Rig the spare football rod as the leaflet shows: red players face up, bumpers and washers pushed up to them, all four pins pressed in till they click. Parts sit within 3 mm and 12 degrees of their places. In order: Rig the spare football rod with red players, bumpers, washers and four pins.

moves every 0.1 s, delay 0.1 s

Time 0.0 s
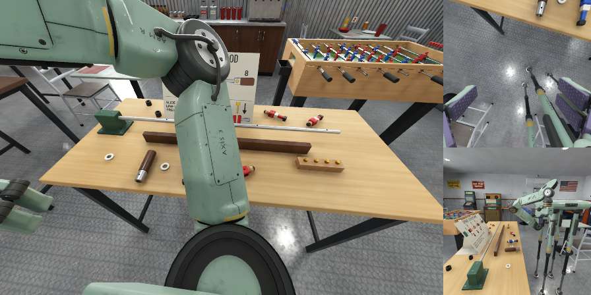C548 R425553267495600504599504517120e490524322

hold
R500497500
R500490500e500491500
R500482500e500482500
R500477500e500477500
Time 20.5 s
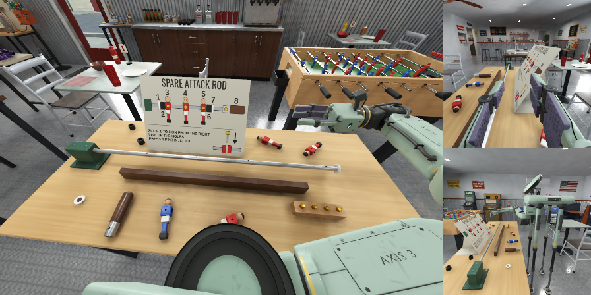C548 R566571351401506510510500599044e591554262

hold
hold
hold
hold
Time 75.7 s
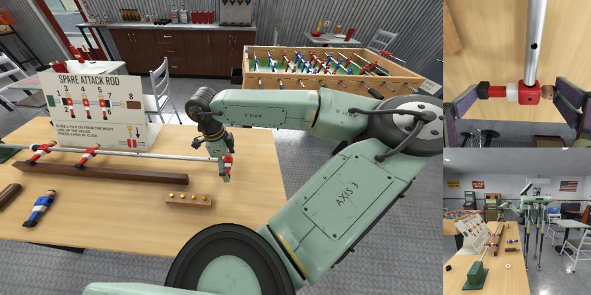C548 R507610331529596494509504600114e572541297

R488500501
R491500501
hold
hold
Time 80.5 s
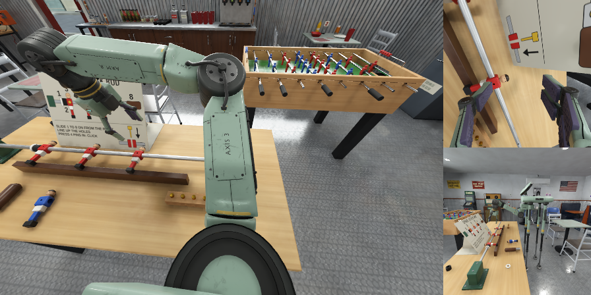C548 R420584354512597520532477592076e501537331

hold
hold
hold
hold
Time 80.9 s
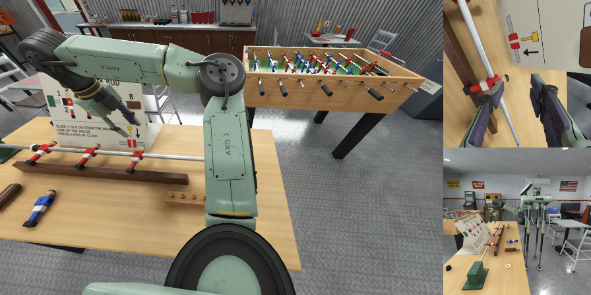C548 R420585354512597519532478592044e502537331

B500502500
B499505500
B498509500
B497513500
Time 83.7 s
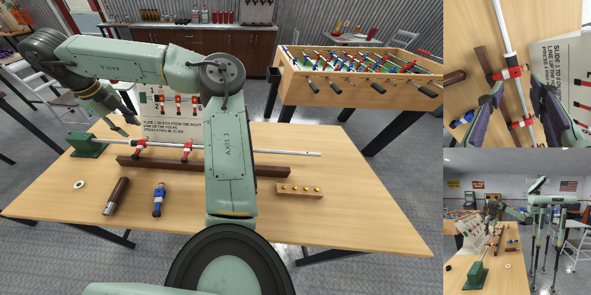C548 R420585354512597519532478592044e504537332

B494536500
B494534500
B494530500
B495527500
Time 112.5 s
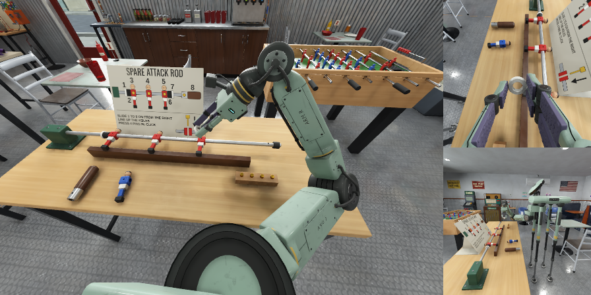C548 R488573338431573500500500600031e578595301

R512515503499486508500e509505483
R515515504499485509500e510501482
R519516505498485510500e511497481
R524515508497485511500e512488482
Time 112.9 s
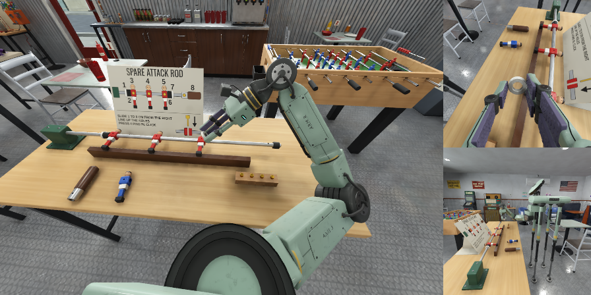C548 R493579340425564484479500598031e581597294

R530515511497487512500e512481483
R538515514496490513500e512473483
R546515517495494514500e511467484
R553515520495499514500e509463486
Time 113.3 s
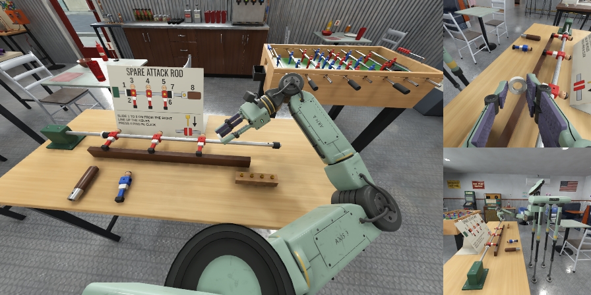C548 R507586345418547467463500593031e586590286

R557514520495504513500
R558511517496509512500e505465486
R560511515496512512500e504456487
R560508511498514510500e502465488
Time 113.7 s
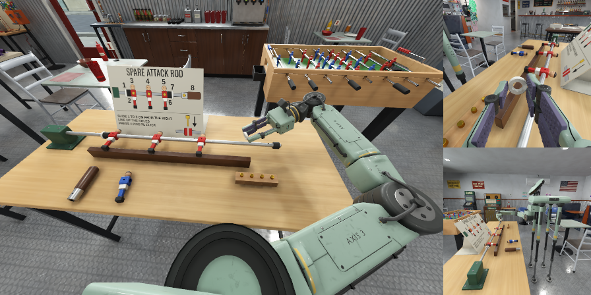C548 R531591352408528471470500595031e589579280

R558508508498515510500e501481489
R555506505499516509500e502486491
R548504501499514507500e501490491
R543503499499513506500e501493492
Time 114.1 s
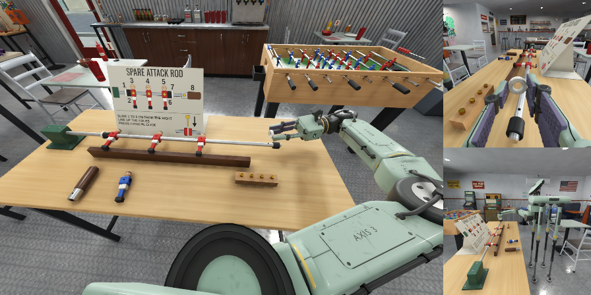C548 R555594356401514492492500600031e590568276

R535502499500511505500e501496494
R527501498500508504500e500497495
R518500498500505502500e500498497
R509500499500503501500
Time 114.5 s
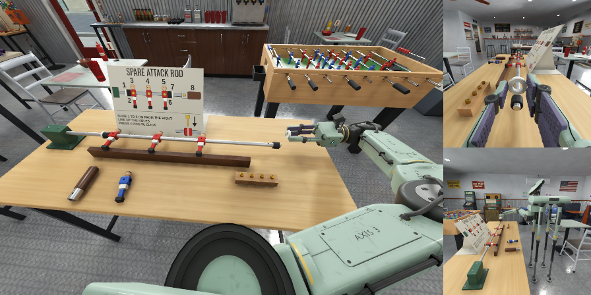C548 R569594355401507507507500600031e590565273

hold
hold
hold
hold
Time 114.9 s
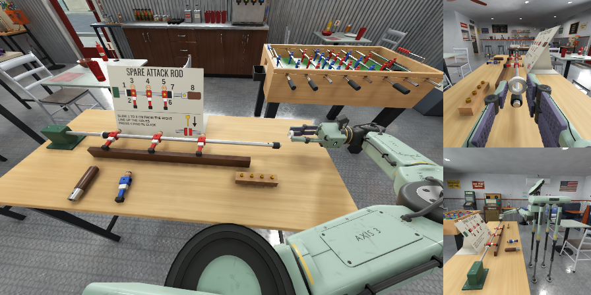C548 R571594355401507509509500600031e591565273

R500500500
R500506500
R499520500500499501500
R498530499500499502500
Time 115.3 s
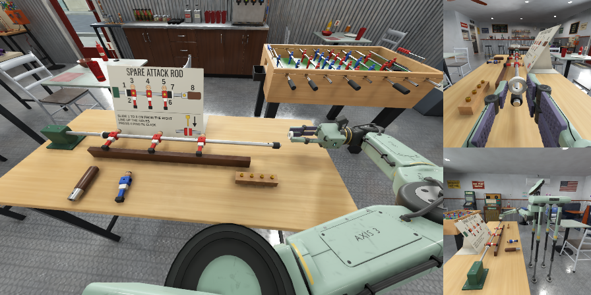C548 R571596355401507509509500600031e591566273

R498532499e501519505
R497526499500500501500e500512505
R495517500e500508502
R493509501e500502499
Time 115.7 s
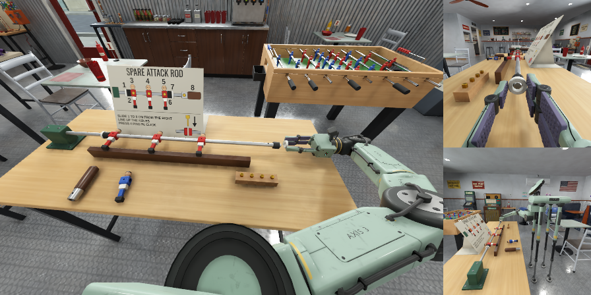C548 R569608354400504508508500600031e591573275

R491503501
R489500501
R486500501
R487500501
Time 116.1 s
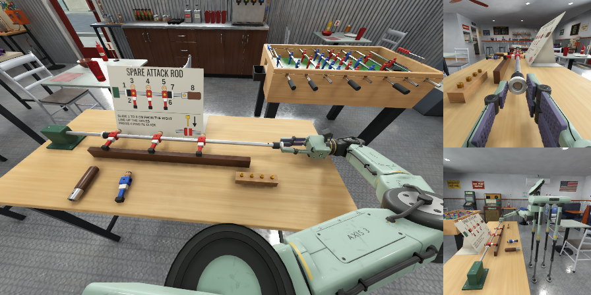C548 R565609355400505508508500600031e591574274

hold
hold
hold
R496500500
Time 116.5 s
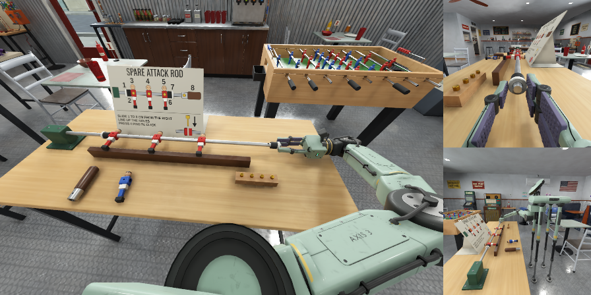C548 R563609355400505508508500600031e591573273

R493500500500500500510
R494500500500500500508
hold
hold
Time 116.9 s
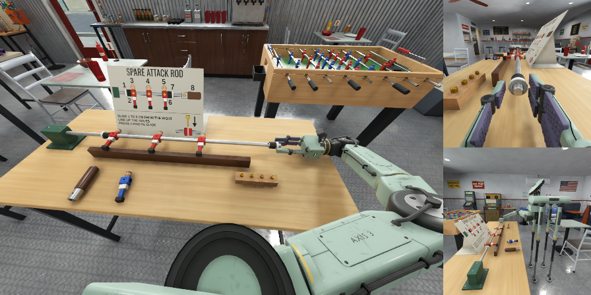C548 R561609355400505508508500600039e592573272

R500500501500500498500
R499498501500500491500
R497496501499500482500e496464497
R497494500498500476500e493452497
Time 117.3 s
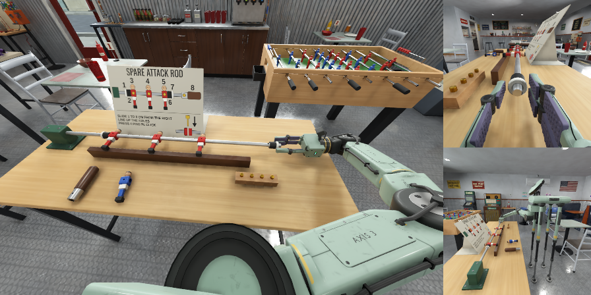C548 R560609355401513508508500600039e591570272

R497494500498500475500e491454493
R497495501498500475500e492463489
R497496501498501477486e495475488
R499497500499501486500e498487492
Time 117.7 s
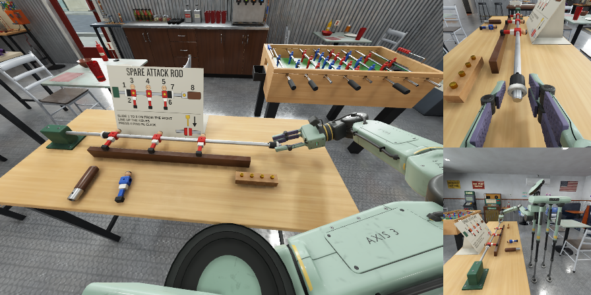C548 R559607355412547507508500600039e588552269

hold
hold
hold
hold
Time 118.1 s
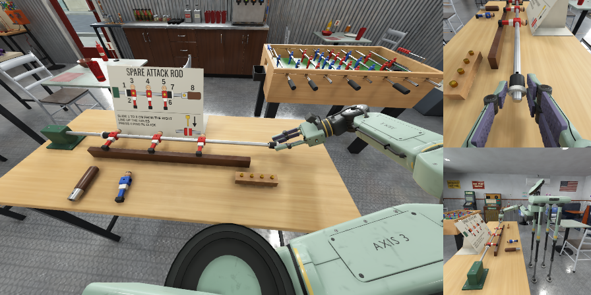C548 R559606355416554507508500600032e588549267

hold
R500500500500500500490
R497500500
R484500501e502504497
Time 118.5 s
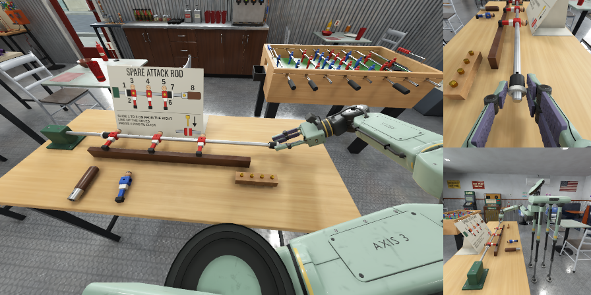C548 R559606355416554507509500600032e588549267

R469500503e503507495
R458500504e505512494
R451500504
R450499504500500500500
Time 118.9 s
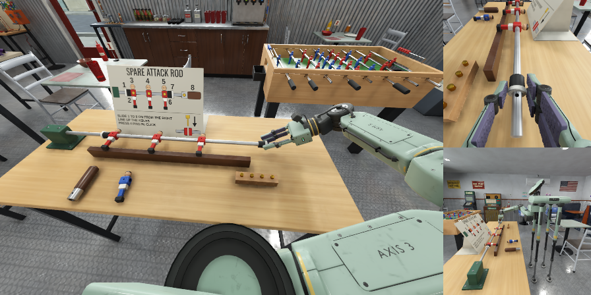C548 R545606357416554507508500600032e589551265

R449499504
R449500504
R450500505e499503510
R450500504e499504512
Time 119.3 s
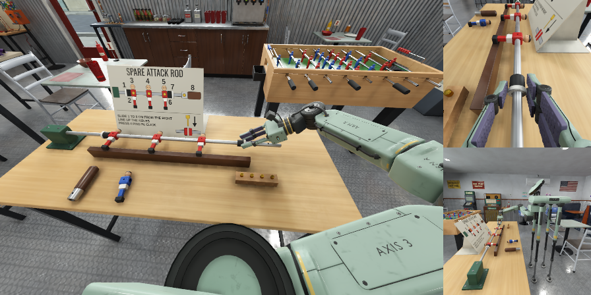C548 R524606358416555507508500600032e588551267

R451499504e497500514
R454499504e494495517
R462500503
R477500502
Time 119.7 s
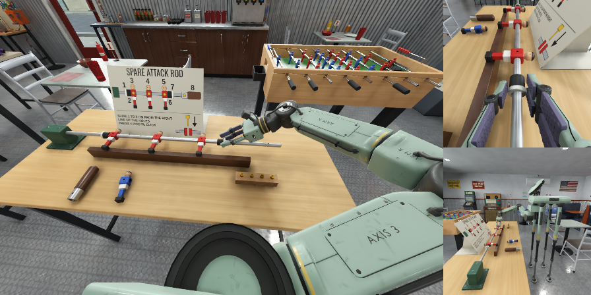C548 R504606360417555506508500600032e587550273

hold
hold
hold
R493500501
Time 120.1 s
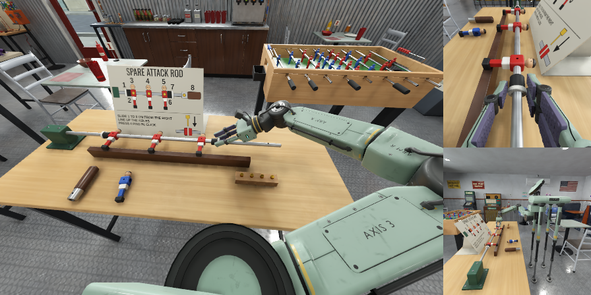C548 R500606360416554507508500600032e586550276

R485500501
R483500501
R488500501
R495500501
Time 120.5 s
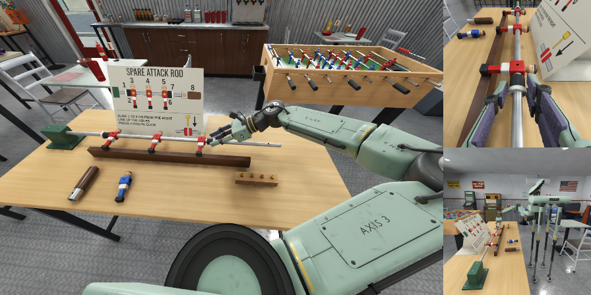C548 R495606361416554507508500600032e585550278

R498500500
hold
hold
R500500500500500500511
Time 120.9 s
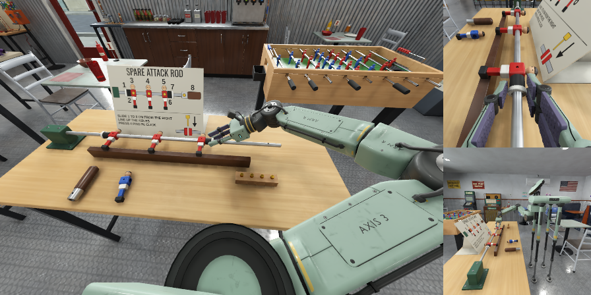C548 R494606361416554507508500600032e585550279

hold
hold
hold
R502497500
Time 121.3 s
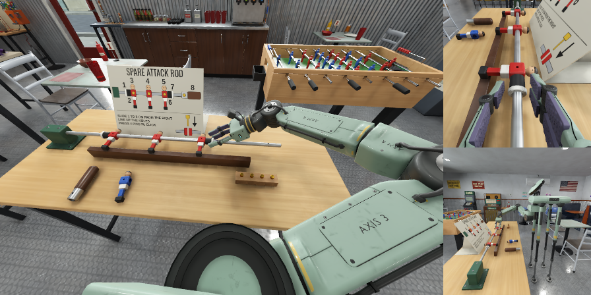C548 R494606361416554507508500600043e585550279

R508486500
R512476499500499500505e503500490
R507473497500495499500e501500497
R495478494500490499500e497500510
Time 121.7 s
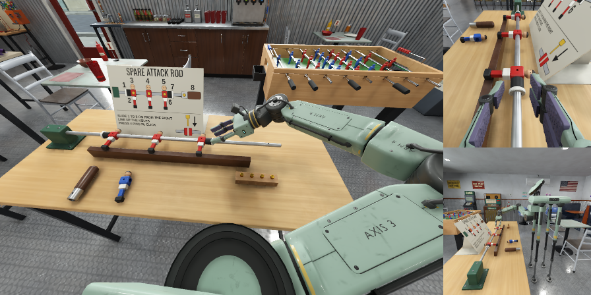C548 R497599361416554506507500600045e585549277

R474483490500484498500e493505526
R457486487500479497500e486506540
R448490485500478496500e479501546
R446493485500479496500e473494546
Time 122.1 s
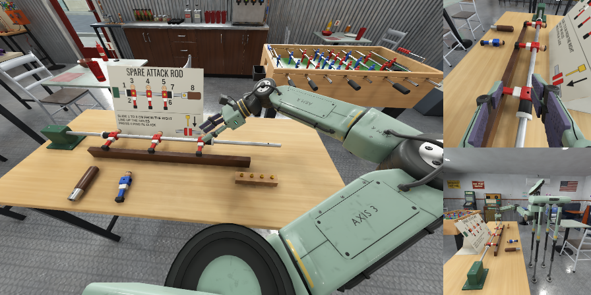C548 R485593356419558486483500599048e582550285

R445494484501479497500e469493546
R445496485501480497500e468504547
R445498485501480497500e465512548
R446499486501481498500e460506544
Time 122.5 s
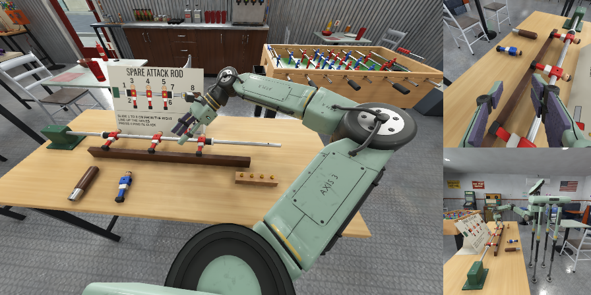C548 R462591350430562464454501589048e570549305

R446499485502481498500
R445499485502481498500
R445500485502482498500
R446501486502482498500e441500531
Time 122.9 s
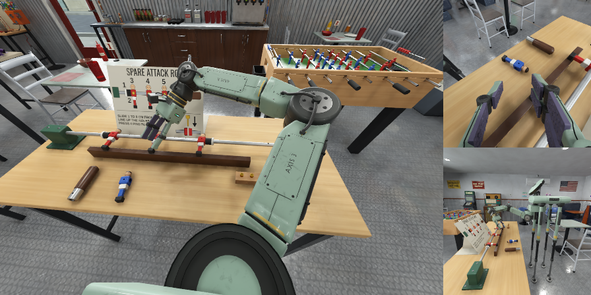C548 R440590344445565447432501573048e551551323

R446502486503482498500e437500527
R445503486503482499500e432502523
R446504486503482499500e431505517
R447504486503482499500e427506512
